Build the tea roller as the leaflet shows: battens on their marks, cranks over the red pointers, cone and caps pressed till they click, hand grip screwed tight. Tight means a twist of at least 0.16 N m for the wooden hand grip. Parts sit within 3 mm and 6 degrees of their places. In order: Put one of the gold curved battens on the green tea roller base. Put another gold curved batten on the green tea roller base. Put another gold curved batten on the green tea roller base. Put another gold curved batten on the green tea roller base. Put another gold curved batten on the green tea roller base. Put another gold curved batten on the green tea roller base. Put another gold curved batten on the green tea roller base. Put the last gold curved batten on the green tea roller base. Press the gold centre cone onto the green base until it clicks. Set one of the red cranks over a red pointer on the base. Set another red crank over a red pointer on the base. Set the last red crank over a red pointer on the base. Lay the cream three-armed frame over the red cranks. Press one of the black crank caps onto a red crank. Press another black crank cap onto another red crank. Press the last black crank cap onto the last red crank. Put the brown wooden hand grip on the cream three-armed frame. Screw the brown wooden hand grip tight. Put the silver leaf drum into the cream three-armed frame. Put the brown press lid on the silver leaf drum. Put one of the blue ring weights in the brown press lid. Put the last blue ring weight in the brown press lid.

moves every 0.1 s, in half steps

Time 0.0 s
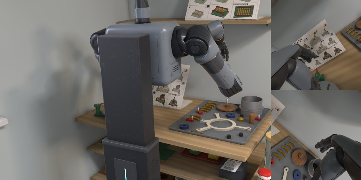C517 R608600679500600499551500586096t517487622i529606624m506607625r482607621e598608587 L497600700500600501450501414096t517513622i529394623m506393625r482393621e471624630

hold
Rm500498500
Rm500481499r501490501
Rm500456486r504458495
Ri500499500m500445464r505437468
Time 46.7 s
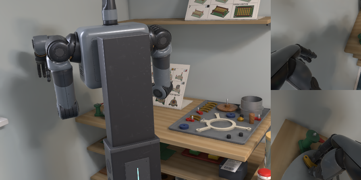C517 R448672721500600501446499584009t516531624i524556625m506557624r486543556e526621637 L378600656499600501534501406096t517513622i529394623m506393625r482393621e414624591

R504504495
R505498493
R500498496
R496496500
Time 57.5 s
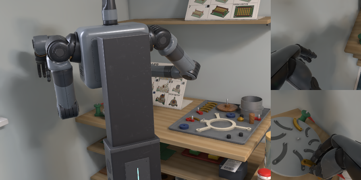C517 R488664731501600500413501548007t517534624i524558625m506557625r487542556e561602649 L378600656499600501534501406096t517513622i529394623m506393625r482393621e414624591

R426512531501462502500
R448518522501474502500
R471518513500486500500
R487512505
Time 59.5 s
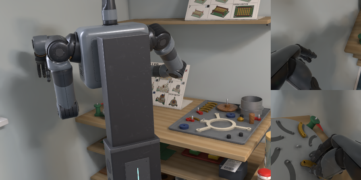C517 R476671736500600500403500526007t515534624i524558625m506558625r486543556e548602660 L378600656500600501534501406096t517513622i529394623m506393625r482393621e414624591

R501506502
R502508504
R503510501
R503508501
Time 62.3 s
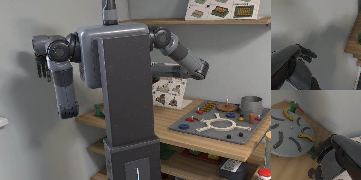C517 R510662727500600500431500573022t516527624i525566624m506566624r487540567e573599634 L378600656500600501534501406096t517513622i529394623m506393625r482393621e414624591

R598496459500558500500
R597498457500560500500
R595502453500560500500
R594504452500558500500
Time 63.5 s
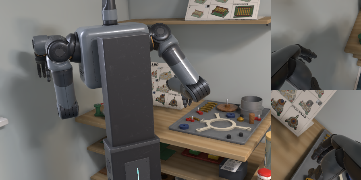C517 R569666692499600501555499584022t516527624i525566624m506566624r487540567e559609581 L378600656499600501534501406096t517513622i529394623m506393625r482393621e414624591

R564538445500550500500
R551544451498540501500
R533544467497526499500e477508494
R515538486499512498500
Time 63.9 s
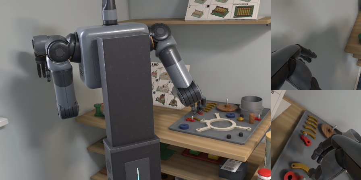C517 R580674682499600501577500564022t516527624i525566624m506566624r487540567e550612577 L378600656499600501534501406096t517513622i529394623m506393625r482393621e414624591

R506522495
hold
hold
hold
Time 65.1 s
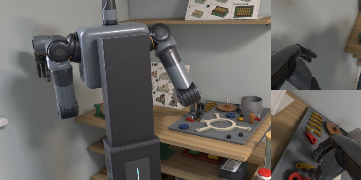C517 R579682685500600500575500567022t516528624i525566624m506566624r487540567e550614581 L378600656499600501534501406096t517513622i529394623m506393625r482393621e414624591

R505502504
R507502505t501501500
R507500505
R507502505
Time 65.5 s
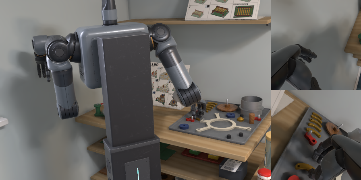C517 R581682686500600500575500566023t517526624i525566624m506566624r487540567e551614582 L378600656500600501534501406096t517513622i529394623m506393625r482393621e414624591

R506502504
R506500504t500502500
R504494503t500503499
R499486498
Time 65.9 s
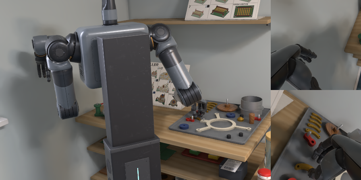C517 R581681687500600500575500567022t517528623i525566624m506566624r487540567e552614583 L378600656500600501534501406096t517513622i529394623m506393625r482393621e414624591

R501476484t500502500
R502474474t500499500
R502482481
Rt500499500
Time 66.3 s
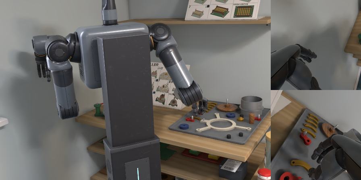C517 R582676683500600500575500566022t517528623i525566624m506566624r487540567e552612578 L378600656500600501534501406096t517513622i529394623m506393625r482393621e414624591

R500500500
hold
hold
R496506505
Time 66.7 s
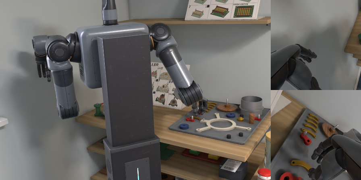C517 R582677683500600500575500566022t517528623i525566624m506566624r487540567e552612578 L378600656499600501534501406096t517513622i529394623m506393625r482393621e414624591

R490512512
R489516514
R492522511500498500500e501506511
R495522507e503504505
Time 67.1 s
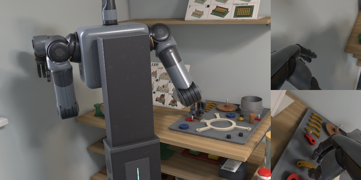C517 R580681686500600499574500567022t517528623i525566624m506566624r487540567e551613581 L378600656500600501534501406096t517513622i529394623m506393625r482393621e414624591

R499520503e498504505
R500514500e497502504
R499512498
R500508500
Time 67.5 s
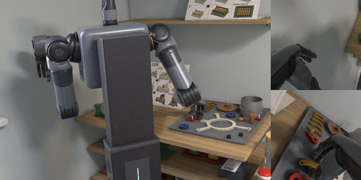C517 R580683686500600500574500567022t517528623i525566624m506566624r487540567e551614582 L378600656500600501534501406096t517513622i529394623m506393625r482393621e414624591

hold
hold
R502506499
Rt500501500i500498500m500498500
R500504500t500504500i500496500m500496500
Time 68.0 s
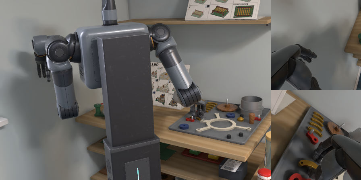C517 R580683686500600500574500567021t517528623i525565624m506566624r487540567e551614582 L378600656500600501534501406096t517513622i529394623m506393625r482393621e414624591

Rm500496500
Ri500495500m500496500
Rt501505500i500495500m500496500
Rt501505500i500495500m500496500
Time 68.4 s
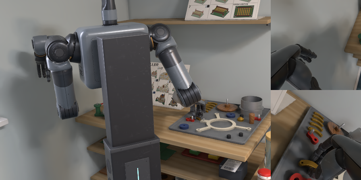C517 R579683686500600500574500567015t516529624i525560625m506561624r487540567e551614582 L378600656500600501534501406096t517513622i529394623m506393625r482393621e414624591

Rt501506500i500495500m500495500
Rt501507500i500495500m500495500
R502504499t501508499i500500499m500495500
R502490499t501505499i500499500m500499500
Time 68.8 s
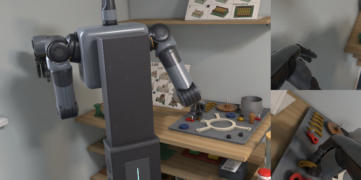C517 R579683686500600500574501567009t516531625i524556625m506556625r487540567e551614582 L378600656500600501534501406096t517513622i529394623m506393625r482393621e414624591

R501472502t501509498i500497499m500498499r500500499
R489450510502498499500t501511496i499492498m500496497r500500497
R479440515502496499500t501514496i499491497m500494497
R482460509500496500500m500494497r500500497
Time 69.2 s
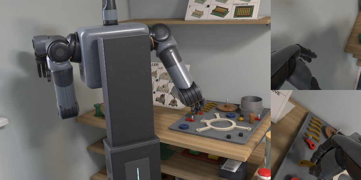C517 R577674688500600500573500568007t516533624i524556625m506556624r487540565e552613581 L378600656499600501534501406096t517513622i529394623m506393625r482393621e414624591

Rr500500497
Rr500500497
R503500501r500500497
R497496504500498500500
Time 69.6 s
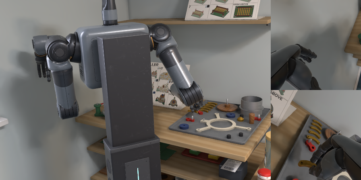C517 R577672688500600500572500569007t516533624i524556625m506556624r487540561e552613581 L378600656499600501534501406096t517513622i529394623m506393625r482393621e414624591

R470474520500488500500r500500497
R440454540500478500500
R424454553500470500500e522502534
R417464554500466500500r500501498e525502541
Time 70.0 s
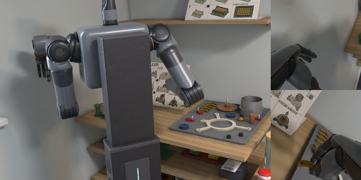C517 R566665696500600500562500579007t516533624i524556625m506556624r487540558e555613585 L378600656499600501534501406096t517513622i529394623m506393625r482393621e414624591

R413472554500464500500
R411480550500464500500
R407484547500464500500r500502499
R405488547501464502500
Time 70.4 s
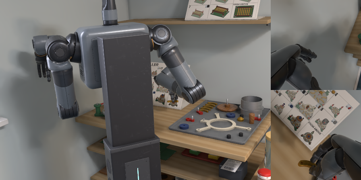C517 R546660707501600500538500592007t516533624i524556625m506556624r487542557e558615596 L378600656499600501534501406096t517513622i529394623m506393625r482393621e414624591

R404492545501464502500
R404496540500464500500
R404500536498462501500
R401502535501462502500
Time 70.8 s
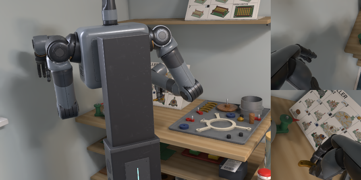C517 R525659716501600500511500599007t516533624i524556625m506556624r486543556e557617609 L378600656499600501534501406096t517513622i529394623m506393625r482393621e414624591

R400504533501464502500
R400508529501466502500
R401512526501466502500e483500558
R404516522500466500500
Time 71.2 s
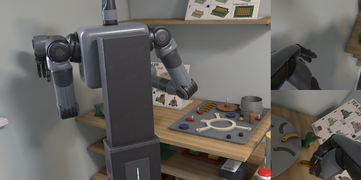C517 R503661723500600500484500599007t516533624i524556625m506556624r486543556e553618622 L378600656499600501534501406096t517513622i529394623m506393625r482393621e414624591

R413520518500470500500
R428526512501478502500
R450528508501486502500
R471524504501492502500
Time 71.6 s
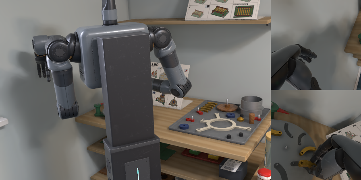C517 R487666727501600500466500594007t516533624i524556625m506556624r486543556e548619630 L378600656499600501534501406096t517513622i529394623m506393625r482393621e414624591

R487514502
hold
hold
hold
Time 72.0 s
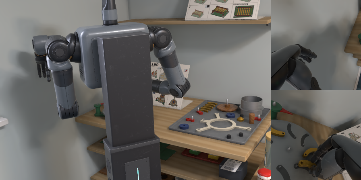C517 R485668727500600500465500594007t516533624i524556625m506556624r486543556e547619631 L378600656499600501534501406096t517513622i529394623m506393625r482393621e414624591

R498502496
R495504496
R495508496
R499512498
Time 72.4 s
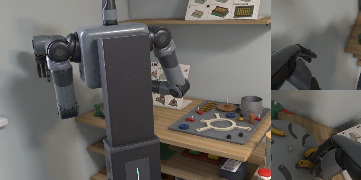C517 R484669726500600500465500594007t516533624i524556625m506556624r486543556e546619630 L378600656500600501534501406096t517513622i529394623m506393625r482393621e414624591

R498510501
R497504504
R501502502
R504502498
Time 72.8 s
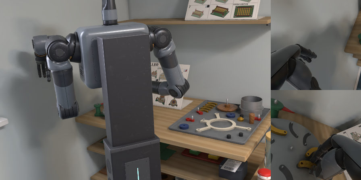C517 R484671727500600500465500594007t516533624i524556625m506556625r486543556e546619630 L378600656499600501534501406096t517513622i529394623m506393625r482393621e414624591

R504502495
R502502495
R499502498
R497502499
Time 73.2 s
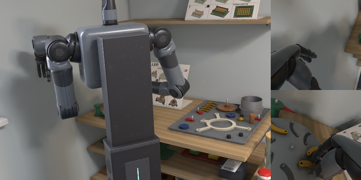C517 R484671726500600500465500594007t516533624i524556625m506556625r486543556e546619630 L378600656500600501534501406096t517513622i529394623m506393625r482393621e414624591

R498502501
R501504502
R503506501
R500508500
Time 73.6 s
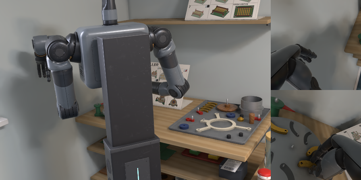C517 R484672726500600500465500594007t516533624i524556625m506556625r486543556e545619630 L378600656500600501534501406096t517513622i529394623m506393625r482393621e414624591

hold
hold
hold
Rt501510497i500494498m500496498
Rt500503499i500498499m500498499
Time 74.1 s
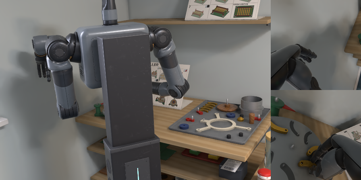C517 R484672726500600500465500594007t516533624i524556625m506556625r486543556e545619630 L378600656499600501534501406096t517513622i529394623m506393625r482393621e414624591

Rt500499500i500501500m500501500
Rt500499500i500502500
Rt500498500i500502500m500502500
Rt500497500i500502500m500503500
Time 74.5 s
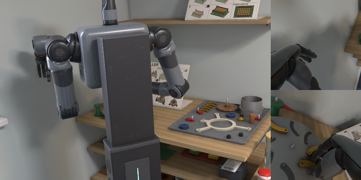C517 R484672726500600500465500594010t515531624i524558625m506558625r486543556e545619630 L378600656499600501534501406096t517513622i529394623m506393625r482393621e414624591

Rt501494500i501507500m500506500r500499502
Rt501492500i501508500m500507500r500499505
Rt501493500r500499505
Rt501495500r500499505
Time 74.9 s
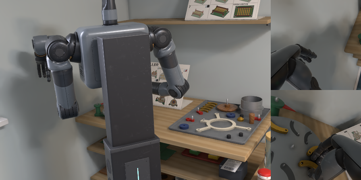C517 R484673726500600500465500594023t516526624i525565625m506565625r487542560e545619630 L378600656499600501534501406096t517513622i529394623m506393625r482393621e414624591

R502500499r500499505
R502488499r500499505
R508472498t501499500
R529462496500502500500t500503500
